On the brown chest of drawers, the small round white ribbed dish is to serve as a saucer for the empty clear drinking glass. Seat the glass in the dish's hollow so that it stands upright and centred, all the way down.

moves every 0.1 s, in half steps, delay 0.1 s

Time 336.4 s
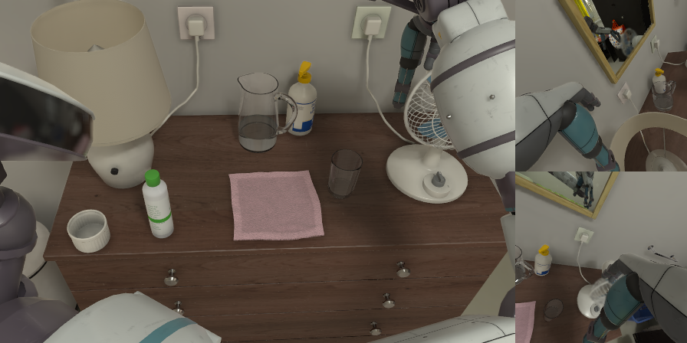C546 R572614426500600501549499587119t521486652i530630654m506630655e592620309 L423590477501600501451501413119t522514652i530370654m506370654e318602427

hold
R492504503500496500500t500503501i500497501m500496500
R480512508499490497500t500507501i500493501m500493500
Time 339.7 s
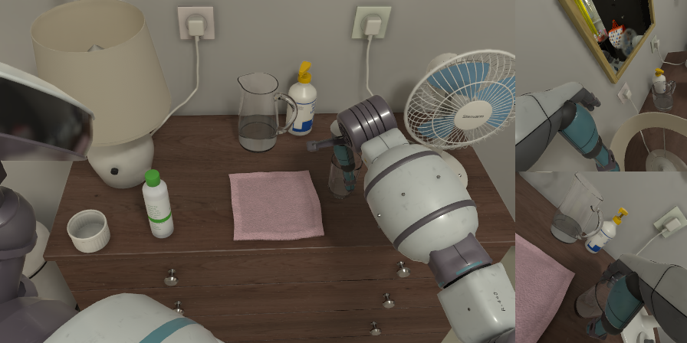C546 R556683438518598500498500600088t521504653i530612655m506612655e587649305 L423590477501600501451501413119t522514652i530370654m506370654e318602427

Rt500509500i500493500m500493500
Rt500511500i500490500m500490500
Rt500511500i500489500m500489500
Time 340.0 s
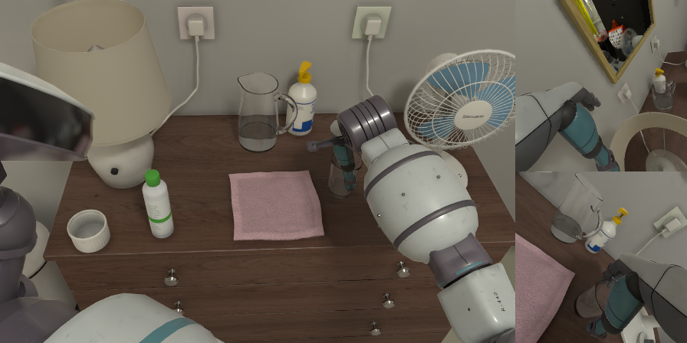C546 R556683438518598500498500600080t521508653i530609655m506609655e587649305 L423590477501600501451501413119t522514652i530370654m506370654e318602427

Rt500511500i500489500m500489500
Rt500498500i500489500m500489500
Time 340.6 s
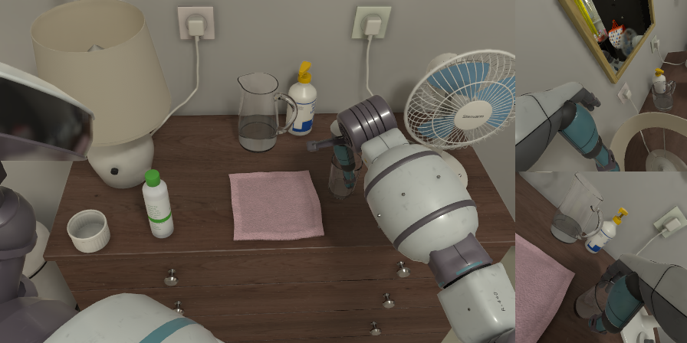C546 R556683438518598500498500600061t521515653i530598655m506596655e587648305 L423590477501600501451501413119t522514652i530370654m506370654e318602427

R500492500t502530495i499480497m500490498
R500476500t503531494i499477496m500487498
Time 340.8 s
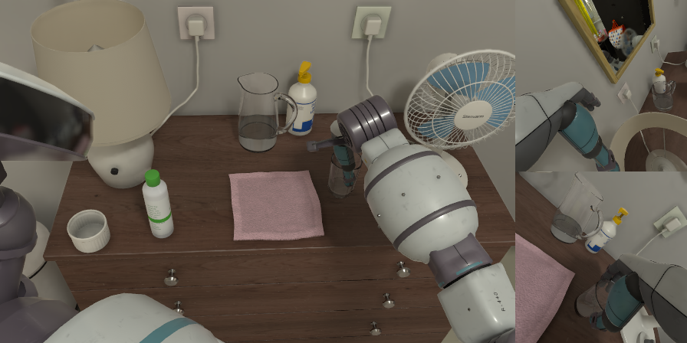C546 R556683438518598500498500600058t521519653i530599655m506596654e587649305 L423590477501600501451501413119t522514652i530370654m506370654e318602427

R497450501
R492422498t502532493m501489497
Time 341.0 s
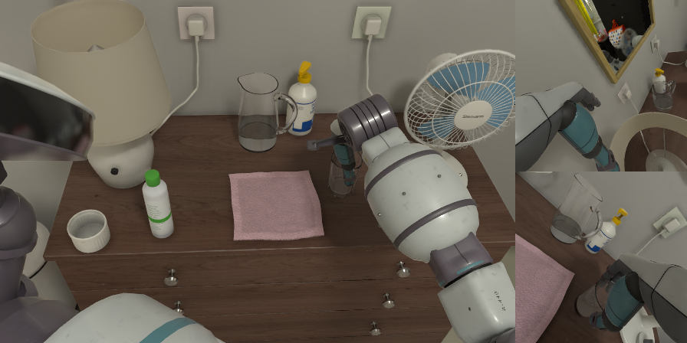C546 R556682438517598500498500600058t521519653i530598655m505596654e587648306 L423590477501600501451501413119t522514652i530370654m506370654e318602427

R475404492500498500500
R453400481500492500500
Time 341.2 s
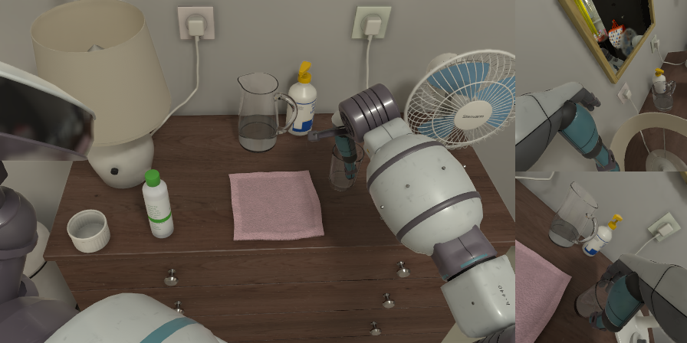C546 R556675438518598501498500600058t522519653i530598655m505595654e587645307 L423590477501600501451501413119t522514652i530370654m506370654e318602427

R431412472500488500500
R414426466500484500500
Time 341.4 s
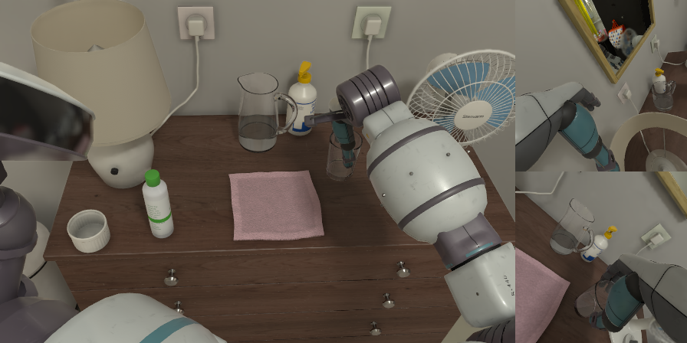C546 R551665436518598501496500600058t522519653i530598655m506595654e588641308 L423590477501600501451501413119t522514652i530370654m506370654e318602427

R402440463497482501500
R399446461497480501500
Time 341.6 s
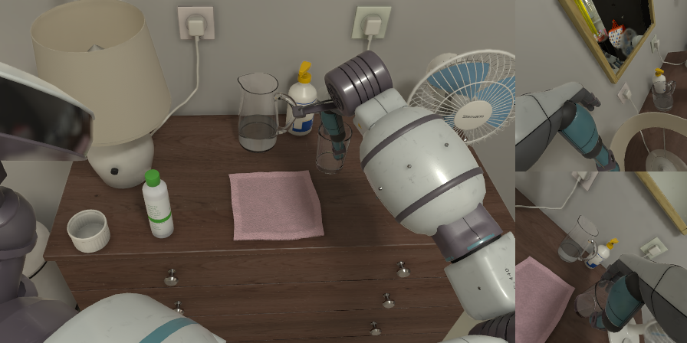C546 R543657433518598502491499600058t522519653i530598655m506595654e588639310 L423590477501600501451501413119t522514652i530370654m506370654e318602427

R399448461499478502500
R397448460499476502500e490490533
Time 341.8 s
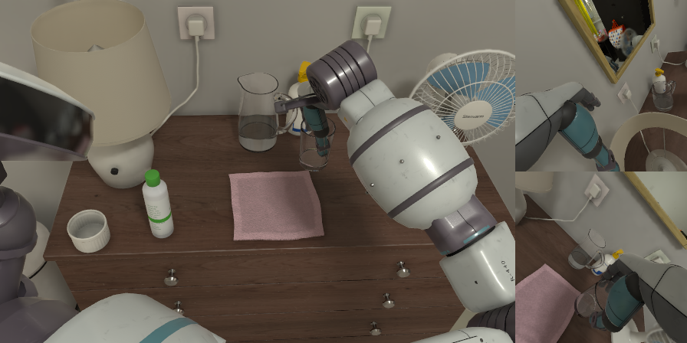C546 R533652429518598503484500599058t522519653i530598655m506595654e588637312 L423590477501600501451501413119t522514652i530370654m506370654e318602427

R398448458499476502500
R397448460499474502500
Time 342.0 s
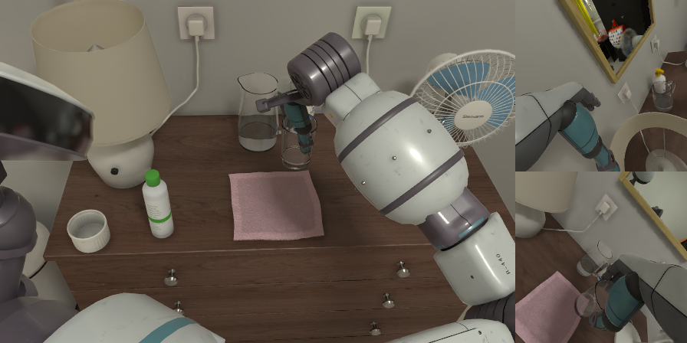C546 R523646425517598505476500597058t522519653i530598655m506595654e587635315 L423590477501600501451501413119t522514652i530370654m506370654e318601427

R399450461497472501500
R397450460497472501500
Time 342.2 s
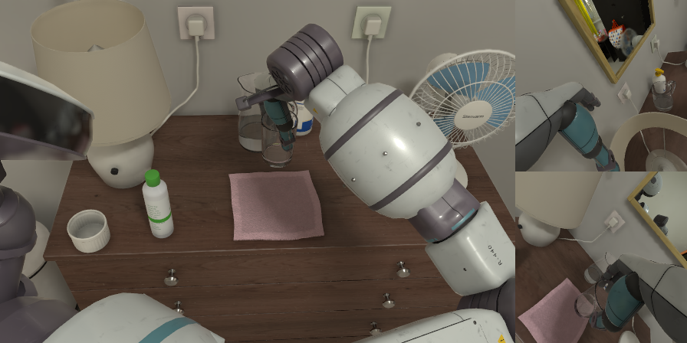C546 R512641421517598506468499595058t522519653i530598655m506595654e586634319 L423590477501600501451501413119t522514652i530370654m506370654e318601427

R397452460499472502500
R394454461499470502500
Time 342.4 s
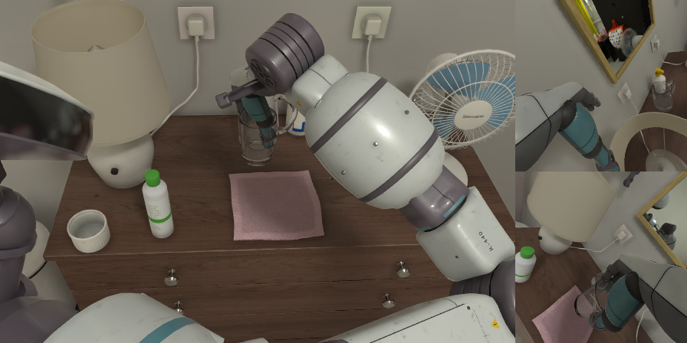C546 R502636417516598507458500591058t522519653i530598655m506595654e585632325 L423590477501600501451501413119t522514652i530370654m506370654e318601427

R392460462499470502500
R389466463499470502500
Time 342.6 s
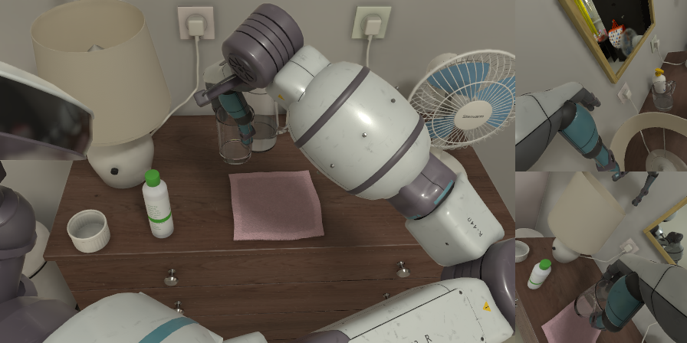C546 R491632413515598509449500586058t522519653i530598655m506595654e582629330 L423590477501600501451501413119t522514652i530370654m506370654e318601427

R388474464499470502500
R387480466499470502500
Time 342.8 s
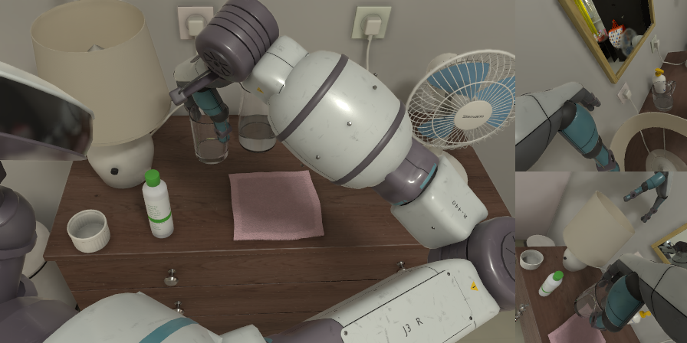C546 R480628409514598511441500580058t522519653i530598655m506595654e579627337 L423590477501600501451501413119t522514652i530370654m506370654e318601427

R385488465500470500500
R385494467500470500500
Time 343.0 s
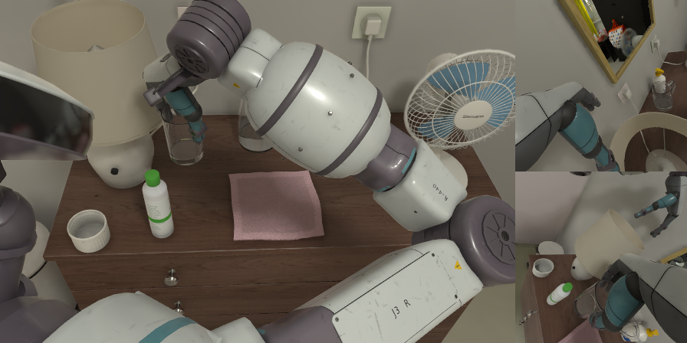C546 R469626406513598512432500574058t522519653i530598655m506595654e574626345 L423590477501600501451501413119t522514652i530370654m506370654e318601427

R385504470499472502500
R386514472499472502500
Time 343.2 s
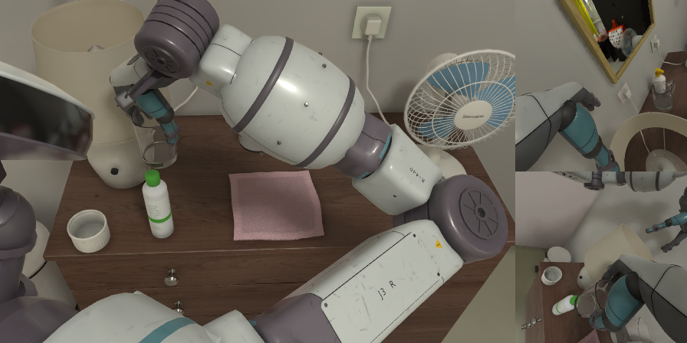C546 R457626403512598514425500566058t522519653i530598655m506595654e568624353 L423590477501600501451501413119t522514652i530370654m506370654e318601427

R390528474499474502500
R394542481499474502500
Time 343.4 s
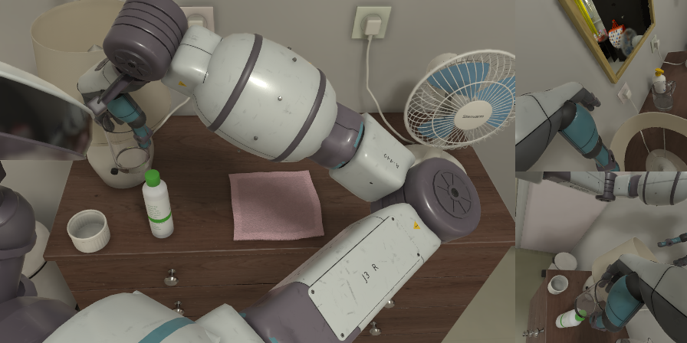C546 R445627400511598514419500559058t522519653i530598655m506595654e562625360 L423590477501600501451501413119t522514652i530370654m506370654e318601427

R406562487499476502500
R424582496499478502500
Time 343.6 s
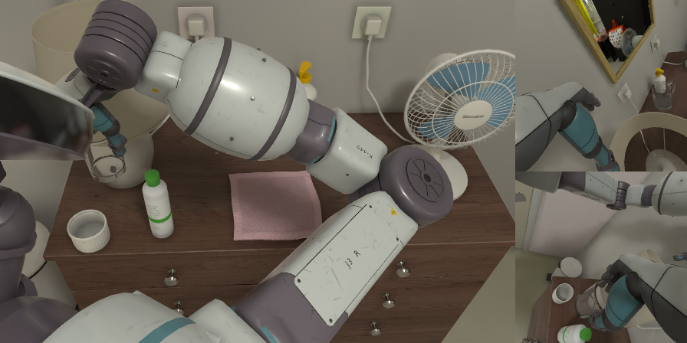C546 R434631398509598515414500551058t522519653i530598655m506595654e554626366 L423590477501600501451501413119t522514652i530370654m506370654e318601427

R445598504499480502500e484532505
R461606512501482503500e499532493
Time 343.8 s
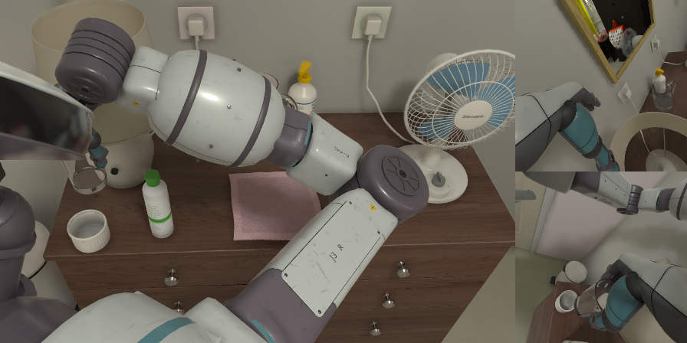C546 R426639397508598515410501544058t522519653i530598655m506595654e549631370 L422590477501600501451501413119t522514652i530370654m506370654e318601427

R475602514502484501500e502544487
R481590511499488502500e496560487
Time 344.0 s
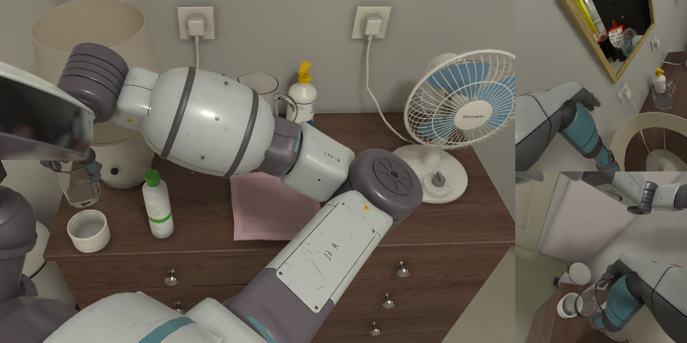C546 R421649398507598516408501538058t522519653i530598655m506595654e549633370 L422590477501600501451501413119t522514652i530370654m506370654e318602427

R487568509e497546487
R493550505501498503500 L500500500
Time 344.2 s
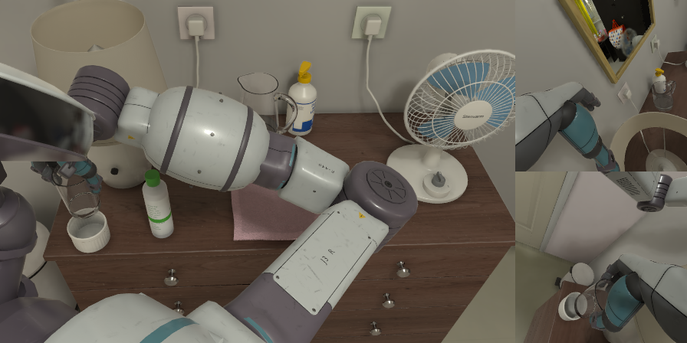C546 R419659400507598516406501534058t522519653i530598655m506595654e548640368 L422590477501600501451501413119t522514652i530370654m506370654e318602427

R497528501
R500512500
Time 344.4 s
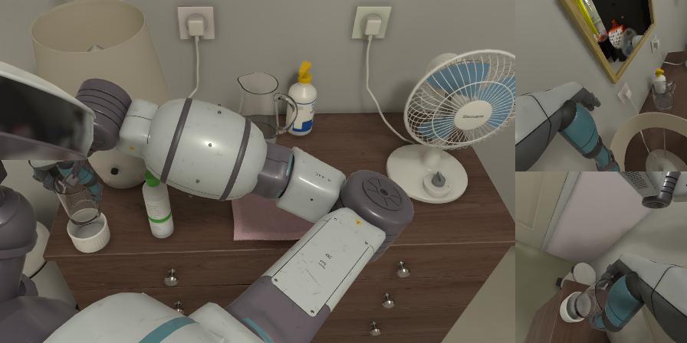C546 R418665400506599516406500533058t522519653i530598655m506595654e548643367 L423590477501600501451501413119t522514652i530370654m506370654e318601427

hold
hold
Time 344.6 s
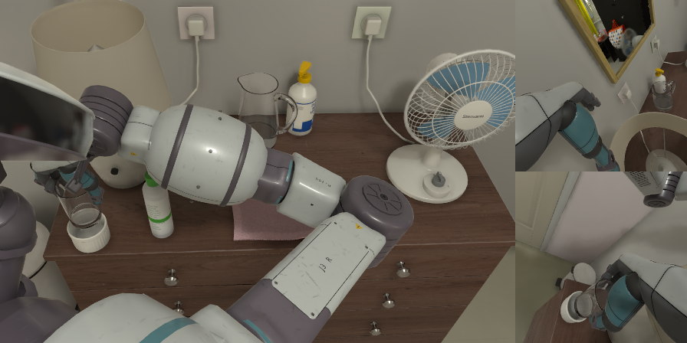C546 R418666400505598516405500533058t522519653i530598655m506595654e548644367 L422590477501600501451501413119t522514652i530370654m506370654e318601427

R500498500
R498500499
R497508496
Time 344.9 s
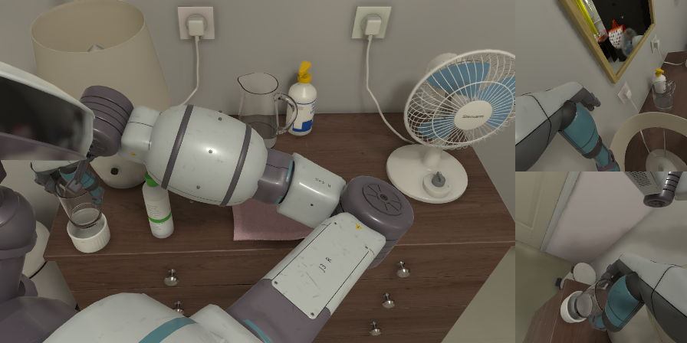C546 R418666400505599516405500533058t522519653i530598655m506595654e548645367 L422590477501600501451501413119t522514652i530370654m506370654e318602427

R496520494
R498532495
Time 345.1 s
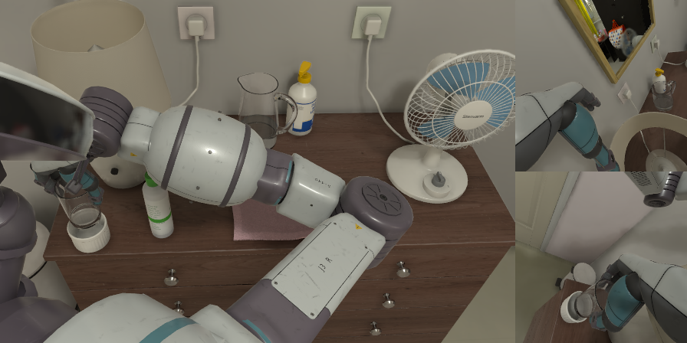C546 R417667400505598516406500533058t522519653i530598655m506595654e548645367 L422590477501600501451501413119t522514652i530370654m506370654e318601427

R499538497
R500540500e507500495
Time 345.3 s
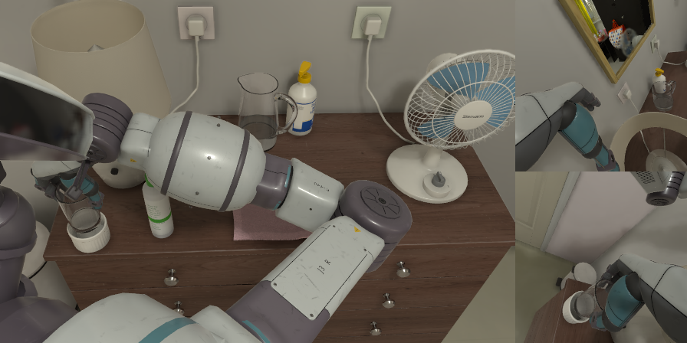C546 R417670400505599516406500533058t522519653i530598655m506595654e548647366 L422590477501600501451501413119t522514652i530370654m506370654e318602427

R500538500e514478498
R500536500e513480497
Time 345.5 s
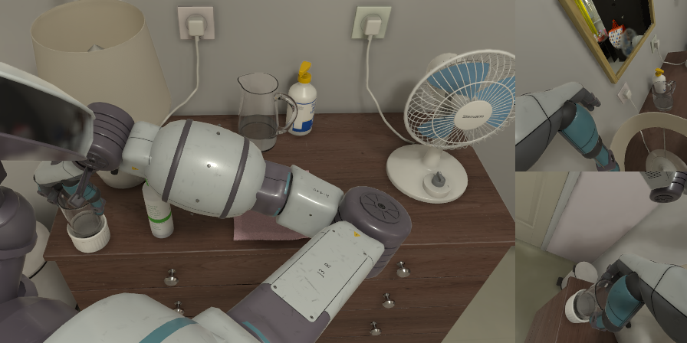C546 R417674399505599516405500533058t522519653i530598655m506595654e548648365 L422590477501600501451501413119t522514652i530370654m506370654e318602427

R501530498e508482497
R499524497e508478502
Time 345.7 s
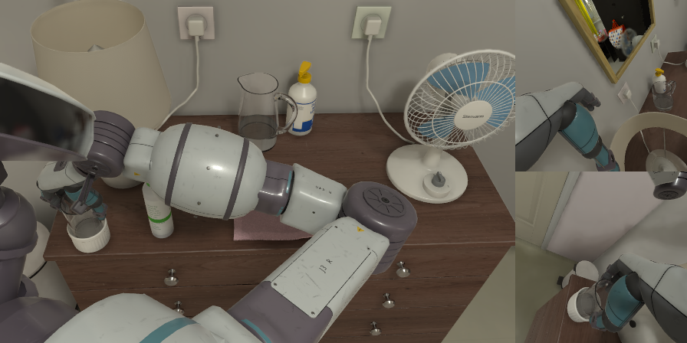C546 R417678400506598517406500533058t522519653i530598655m506595654e550646365 L422590477501600501451501413119t522514652i530370654m506370654e318602427

R500516500e507476504
Re504484502
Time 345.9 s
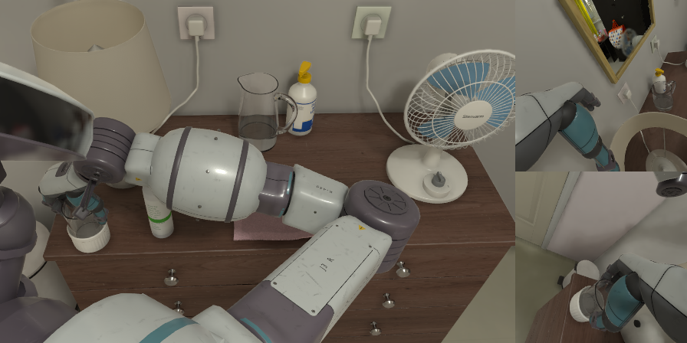C546 R417681399505598517406500533058t522519653i530598655m506595654e551644365 L422590477501600501451501413119t522514652i530370654m506370654e318602427

R502508501
hold
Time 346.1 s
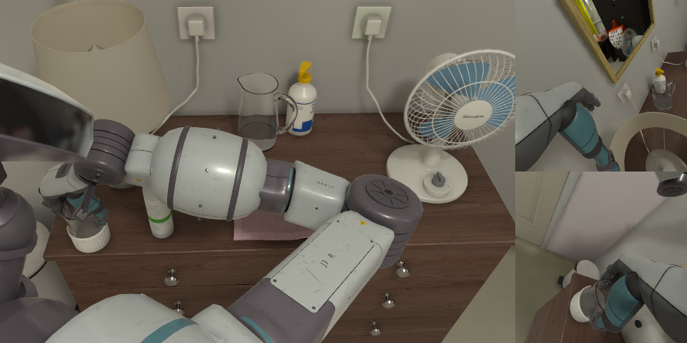C546 R417681399505598517405500533058t521519653i530598654m506595654e551641365 L422590477501600501451501413119t522514652i530370654m506370654e318602427

hold
hold
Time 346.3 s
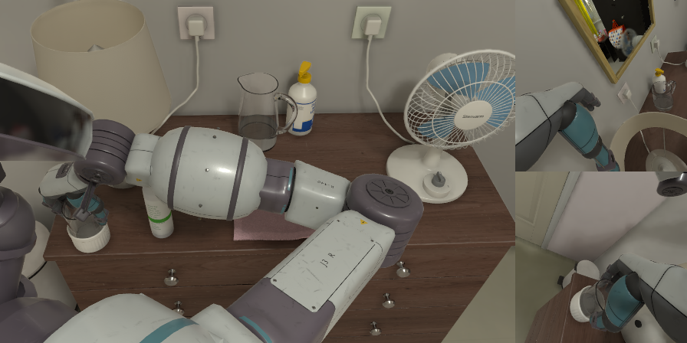C546 R417681399505598517405500533057t521519653i530598654m506595654e551641365 L422590477501600501451501413119t522514652i530370654m506370654e318602427

Rt501516498i500488499m500494499
R502506501t499500500i500499500m500499500
R502504501t500499500i500501500m500501500
hold
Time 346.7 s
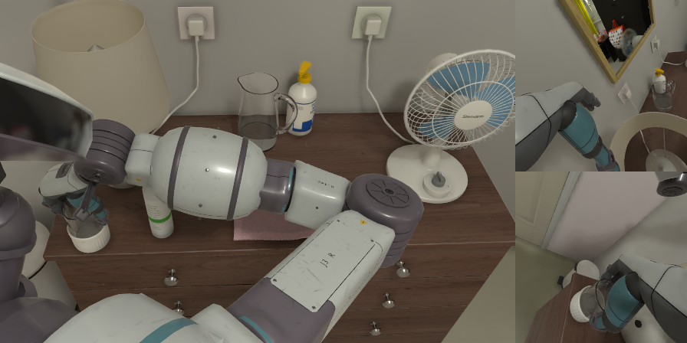C546 R417681399505598517405500533060t521517653i530599655m506596654e551641365 L422590477501600501451501413119t522514652i530370654m506370654e318602427

R502502501t501500500i500501500m500501500
R500500500i500501500m500501500
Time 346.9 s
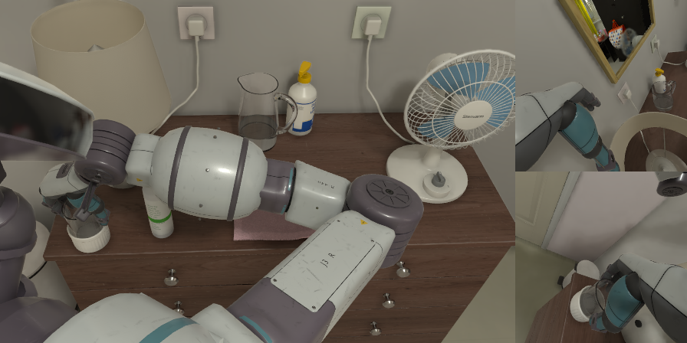C546 R417682399505598517405500533062t521516653i530600655m506597654e551641365 L422590477501600501451501413119t522514652i530370654m506370654e318602427

R500498500t500496500i500505500m500505500
R500494500t500491500i500509500m500509500
R500484500t500489500i500510500m500511500
